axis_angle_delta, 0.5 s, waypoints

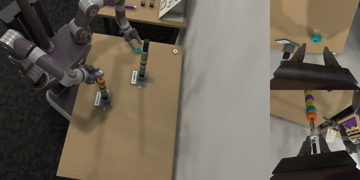R 382 23 424, 11 70 -71, -99 16 0, 29. L 300 473 58, 71 -4 -71, 4 100 -1, 60. Base. Camera 845 -329 1568, -21 32 -93, 78 63 4

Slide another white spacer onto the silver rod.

right position: 0.0 0.0 -0.6; rotation: -0.21 -0.57 0.79 0.9; gripper: 2.0
left position: 0.3 0.0 -0.6; rotation: 0.43 0.57 0.70 0.4
base: 0.0 0.0 0.0
